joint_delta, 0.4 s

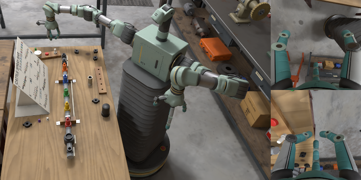R joints 116 98 -115 49 -127 107 -99, 190 -811 954, 0 0 -100, -95 -30 0, 25, tips 0 -21 147, 18 10 147, -17 10 147. L joints 142 58 -115 110 -103 125 -85, 379 324 1216, 0 0 -100, 0 -100 0, 142, tips 0 82 147, 71 -41 147, -71 -41 147. Torso joints 398. Base. Camera 1183 630 2154, -60 -38 -70, -64 76 13

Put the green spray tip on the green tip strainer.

R499503508512490506505501t500501500i500500500m500500500 L500502497497497500494500 B466427601
